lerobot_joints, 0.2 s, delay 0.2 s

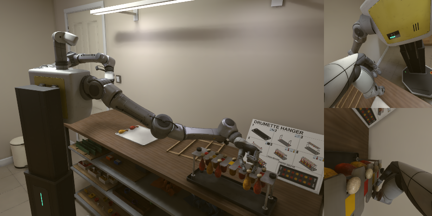R joints 0 61 29 39 -10 -73 23, 101 -1018 173, -78 -9 -61, 11 -99 0, 9, tips 16 32 134, 17 68 136, 7 48 68, -11 47 60. L joints 97 40 -65 121 132 -64 -45, 373 -67 388, 0 0 -100, 79 61 0, 35, tips 14 -25 134, 25 -77 136, 7 -76 135, -11 -44 71. Torso joints 874. Base. Camera -832 -964 691, 89 36 -27, 38 -92 2
{"right_j1.pos": 0.1, "right_j2.pos": 61.4, "right_j3.pos": 28.6, "right_j4.pos": 38.8, "right_j5.pos": -10.5, "right_j6.pos": -72.6, "right_j7.pos": 22.9, "right_grip.pos": 9, "right_thumb_x.pos": 15.6, "right_thumb_y.pos": 32.4, "right_thumb_z.pos": 134.1, "right_index_x.pos": 16.6, "right_index_y.pos": 67.7, "right_index_z.pos": 135.8, "right_middle_x.pos": 6.8, "right_middle_y.pos": 48.2, "right_middle_z.pos": 68.1, "right_ring_x.pos": -10.7, "right_ring_y.pos": 47.0, "right_ring_z.pos": 59.6, "left_j1.pos": 97.2, "left_j2.pos": 40.2, "left_j3.pos": -65.5, "left_j4.pos": 121.5, "left_j5.pos": 131.9, "left_j6.pos": -64.4, "left_j7.pos": -44.8, "left_grip.pos": 34, "left_thumb_x.pos": 14.4, "left_thumb_y.pos": -25.0, "left_thumb_z.pos": 134.3, "left_index_x.pos": 25.2, "left_index_y.pos": -76.5, "left_index_z.pos": 135.8, "left_middle_x.pos": 6.7, "left_middle_y.pos": -75.7, "left_middle_z.pos": 135.0, "left_ring_x.pos": -10.6, "left_ring_y.pos": -43.6, "left_ring_z.pos": 71.0, "t1.pos": 874.1, "forward.pos": 0.0, "left.pos": 0.0, "turn_left.pos": 0.0}

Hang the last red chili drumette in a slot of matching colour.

{"right_j1.pos": 0.1, "right_j2.pos": 61.4, "right_j3.pos": 28.6, "right_j4.pos": 38.9, "right_j5.pos": -10.5, "right_j6.pos": -72.6, "right_j7.pos": 22.9, "right_grip.pos": 16, "right_thumb_x.pos": 14.6, "right_thumb_y.pos": 27.2, "right_thumb_z.pos": 134.0, "right_index_x.pos": 15.6, "right_index_y.pos": 73.7, "right_index_z.pos": 135.7, "right_middle_x.pos": 6.9, "right_middle_y.pos": 46.2, "right_middle_z.pos": 74.3, "right_ring_x.pos": -10.7, "right_ring_y.pos": 45.2, "right_ring_z.pos": 65.9, "left_j1.pos": 97.2, "left_j2.pos": 40.2, "left_j3.pos": -65.5, "left_j4.pos": 121.5, "left_j5.pos": 131.9, "left_j6.pos": -64.5, "left_j7.pos": -44.9, "left_grip.pos": 34, "left_thumb_x.pos": 13.9, "left_thumb_y.pos": -25.2, "left_thumb_z.pos": 134.2, "left_index_x.pos": 25.2, "left_index_y.pos": -76.6, "left_index_z.pos": 135.8, "left_middle_x.pos": 6.7, "left_middle_y.pos": -75.8, "left_middle_z.pos": 135.0, "left_ring_x.pos": -10.6, "left_ring_y.pos": -43.4, "left_ring_z.pos": 70.3, "t1.pos": 874.1, "forward.pos": 0.0, "left.pos": 0.0, "turn_left.pos": 0.0}
